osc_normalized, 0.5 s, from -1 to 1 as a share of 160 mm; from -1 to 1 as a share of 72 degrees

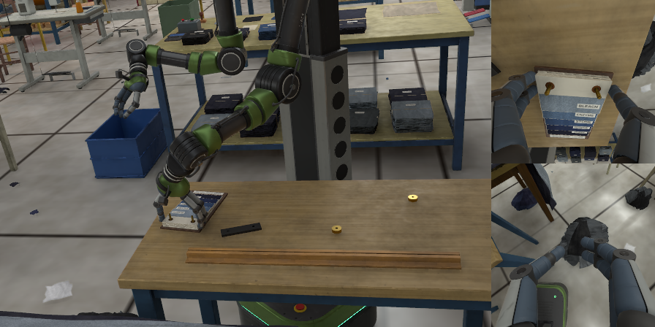R 453 -356 1033, 67 6 -74, 9 -100 0, 24, tips 0 -21 145, 12 20 147, -12 20 147. L 593 185 885, -8 -5 -100, 51 -86 0, 107, tips 0 63 145, 12 -61 146, -12 -61 146. Base. Camera 1218 1368 1670, -53 -73 -44, -77 63 -12

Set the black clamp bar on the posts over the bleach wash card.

[0.000, 0.000, 0.000, 0.000, 0.000, 0.000, 0.62, 0.000, 0.000, 0.000, 0.000, 0.000, 0.000, 0.000, 0.000, 0.000, -0.001, 0.001, 0.032, 0.000, 0.000, 0.003, -0.85, 0.000, 0.030, -0.001, 0.000, -0.025, 0.000, 0.000, -0.032, 0.000, 0.000, 0.000, 0.000]
